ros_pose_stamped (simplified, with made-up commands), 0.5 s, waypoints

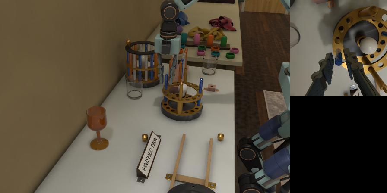R 563 90 144, 0 0 -100, -100 -3 0, 26. Base. Camera 371 1114 669, 23 -83 -51, -96 -27 0
pose: {position: {x: 0.5629, y: 0.0904, z: 0.1438}, orientation: {x: 0.717, y: -0.697, z: 0.002, w: 0.001}}
gripper: {position: 0.0255}
base: {forward: 0.0000, left: 0.0000, turn_left: 0.000}

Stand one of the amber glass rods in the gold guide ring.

pose: {position: {x: 0.5615, y: 0.0788, z: 0.1918}, orientation: {x: 0.714, y: -0.700, z: 0.000, w: 0.000}}
base: {forward: -0.0004, left: 0.0003, turn_left: 0.000}
